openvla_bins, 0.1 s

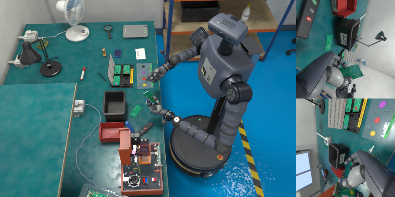R 5 -127 1747, -58 63 -52, -52 20 83, 30, tips 15 16 124, 15 78 126, 6 43 74, -10 40 66, -21 40 59. L 24 4 1682, -38 -92 10, 70 -36 -62, 19, tips 15 -24 124, 15 -70 125, 7 -45 63, -10 -43 55, -22 -42 51. Base. Camera 1542, 0 -59 -81

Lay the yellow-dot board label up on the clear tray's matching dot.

128 128 128 128 128 128 81 128 128 128 128 128 128 128 128 128 128 128 128 128 128 128 125 118 133 140 133 121 10 128 128 128 128 128 128 128 128 128 128 128 128 128 128 128 128 128 128
